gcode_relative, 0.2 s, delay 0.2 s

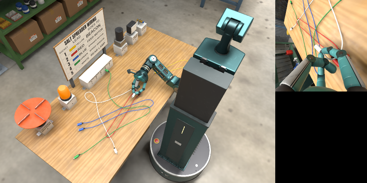R -109 396 63, -71 -3 -71, 71 3 -71, 17, tips 0 29 106, 9 5 151, -9 5 151. Base. Camera -810 -93 1320, 47 31 -83, 56 -83 0

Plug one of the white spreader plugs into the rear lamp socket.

G91 G1 X40.8 Y17.1 Z0.2 A0.1 B0.0 C-8.0 S1.8
